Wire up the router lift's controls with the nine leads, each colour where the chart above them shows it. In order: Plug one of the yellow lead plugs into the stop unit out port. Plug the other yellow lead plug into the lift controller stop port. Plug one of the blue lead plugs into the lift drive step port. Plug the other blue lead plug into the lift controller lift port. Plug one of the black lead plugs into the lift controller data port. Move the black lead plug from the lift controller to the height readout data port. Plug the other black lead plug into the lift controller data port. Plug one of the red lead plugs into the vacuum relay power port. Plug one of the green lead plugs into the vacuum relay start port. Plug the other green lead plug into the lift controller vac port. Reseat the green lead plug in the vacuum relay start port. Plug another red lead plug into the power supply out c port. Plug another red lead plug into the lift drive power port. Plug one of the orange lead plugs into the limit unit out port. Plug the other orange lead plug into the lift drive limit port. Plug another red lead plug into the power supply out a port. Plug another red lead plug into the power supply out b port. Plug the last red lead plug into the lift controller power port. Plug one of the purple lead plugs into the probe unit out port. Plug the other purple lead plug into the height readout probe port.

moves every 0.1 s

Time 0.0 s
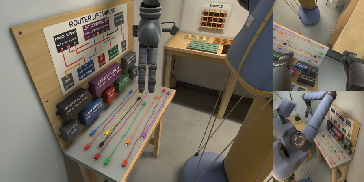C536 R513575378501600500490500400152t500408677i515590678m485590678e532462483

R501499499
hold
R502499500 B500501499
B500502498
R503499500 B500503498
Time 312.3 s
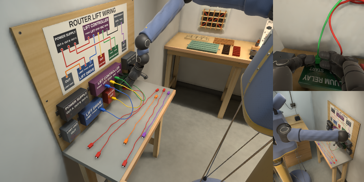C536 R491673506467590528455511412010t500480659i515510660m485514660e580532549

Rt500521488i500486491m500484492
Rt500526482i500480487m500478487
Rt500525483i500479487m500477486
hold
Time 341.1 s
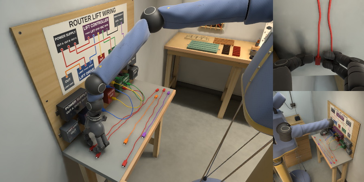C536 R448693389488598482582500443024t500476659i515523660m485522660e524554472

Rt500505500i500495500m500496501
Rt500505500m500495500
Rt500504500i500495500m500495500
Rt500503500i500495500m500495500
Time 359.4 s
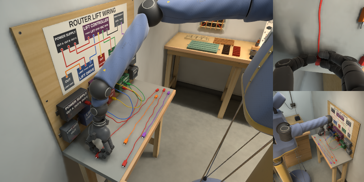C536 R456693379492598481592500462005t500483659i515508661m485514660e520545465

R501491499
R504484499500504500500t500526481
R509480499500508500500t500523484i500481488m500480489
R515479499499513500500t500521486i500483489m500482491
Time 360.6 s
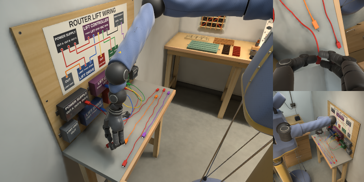C536 R474674381484598485556497417004t500485659i515508662m485515662e526539483

R517489509499518499500
R516489511499518499500
R515490515499518499500
R513491519499518500500
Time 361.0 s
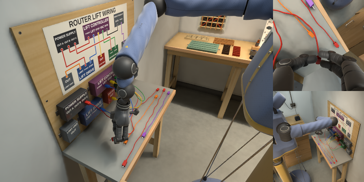C536 R480669387481597488532495405004t500485659i515508662m485515662e529540490

R511491525499519500500e511498523
R507491531499518500500e512495523
R500491535499518500500
R489492532499518500500
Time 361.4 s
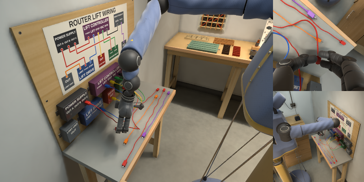C536 R483666400478597492505493400004t500485659i515508662m485515662e534538501

R480494527499519500500
R473499522499519500500t500524482i500478484m500476485
R469505519499518500500t500521485i500480486m500479487e500506499
R468510521500518501500t500520486i500482487m500480488
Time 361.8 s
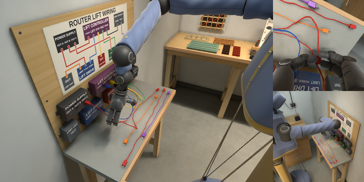C536 R472666411477597496478491403004t500485659i515508662m485515662e536540504

R468513524500518501500t500521485i500481486m500479487
R470513523500515501500t500524483i500479485m500477486
R474510520500510501500t500526481i500477483m500475484
R480505513500505501500t500527480i500476482m500474483
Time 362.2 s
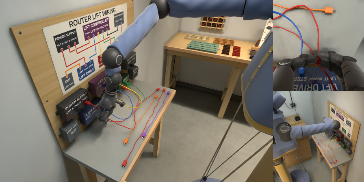C536 R459671421476597500458490410004t500485659i515508662m485515662e536545503

R488502507500502501500t500524482i500478484m500476485
R495499501t500521485i500480486m500479487
Rt500520486i500481487m500480488
hold
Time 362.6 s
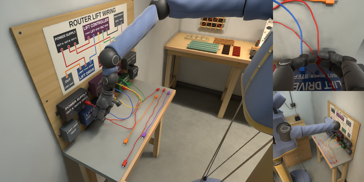C536 R456672423476597501457490411004t500485659i515508662m485515662e536546502

hold
hold
R507499496e500500500
R515498492e500500500
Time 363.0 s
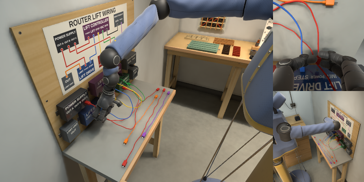C536 R458672422475597501457490410004t500485659i515508662m485515662e536545503

R522497488e501500502
R527497485e501502501
R529497484e501502501
R528497485e501502501
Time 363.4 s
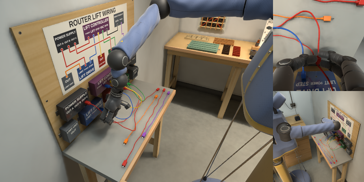C536 R468671416475597501457490410004t500485659i515508662m485515662e537545504

R524498487e500502499
R518498490
R510499493
R504499497
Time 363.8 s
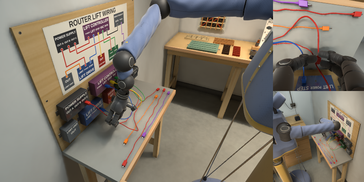C536 R475671413475597501457490410004t500485659i515508662m485515662e537545504

hold
hold
hold
R504494494
R507487491
